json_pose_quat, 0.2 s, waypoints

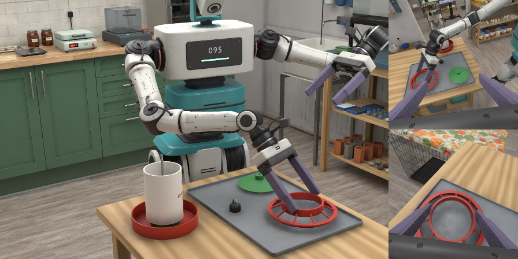R 694 32 57, 59 34 -73, 51 -86 0, 111. L 467 222 266, 7 -80 -60, -100 -6 -4, 128. Base. Camera 1853 -680 708, -89 31 -32, 34 94 -3
{"right": {"position": [0.694, 0.032, 0.057], "rotation": [0.094, -0.898, -0.246, -0.353], "gripper": 0.111}, "left": {"position": [0.467, 0.222, 0.266], "rotation": [0.293, 0.645, -0.620, 0.337], "gripper": 0.128}, "base": [0.000, 0.000, 0.000]}

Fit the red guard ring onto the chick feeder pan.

{"right": {"position": [0.691, 0.022, 0.091], "rotation": [0.092, -0.900, -0.240, -0.353], "gripper": 0.106}, "left": {"position": [0.466, 0.222, 0.266]}}
